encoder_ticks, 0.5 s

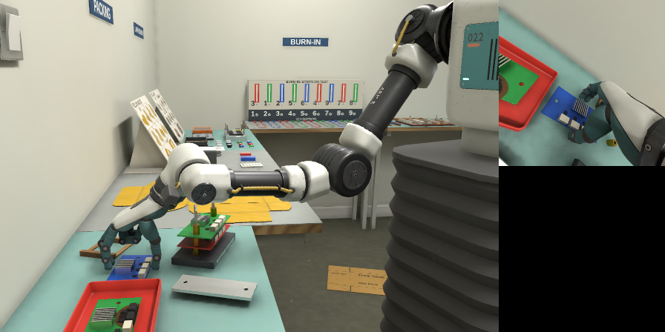R joints 32 2 66 -16 -60 28, 624 -298 819, 5 -3 -100, 90 -42 5, 72, tips 15 3 125, 24 91 125, 7 91 125, -10 40 66, -22 39 59. Torso joints 364. Base. Camera 757 500 1190, -42 -88 -22, -90 43 0
2415,2075,2795,1864,1363,2365,72,15,3,125,24,91,125,7,91,125,-10,40,66,-22,39,59,364,0,0,2048

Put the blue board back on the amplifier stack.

2414,2075,2793,1864,1367,2366,50,15,14,125,24,79,125,7,79,125,-10,40,66,-21,39,59,364,0,0,2048
